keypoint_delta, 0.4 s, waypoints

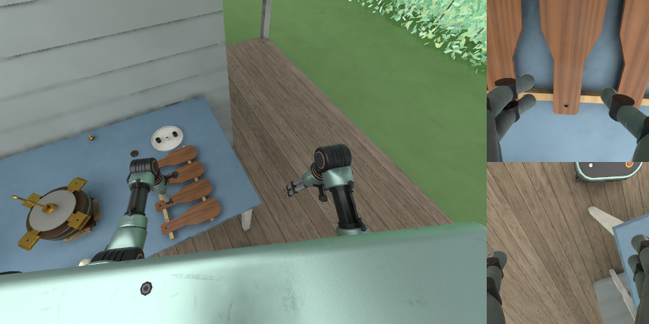R 237 671 265, 0 100 0, -99 0 -10, 126, tips 0 -75 146, 12 74 147, -12 74 147. L -336 808 306, 0 100 0, 44 0 -90, 69, tips 0 44 145, 12 -42 147, -12 -42 146. Base. Camera 917, 0 87 50, 100 0 0

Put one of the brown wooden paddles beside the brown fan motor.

R500500500t500500500i500500500m500500500 L503580500502500496500499506t500500500i500500500m500500500 B500500500
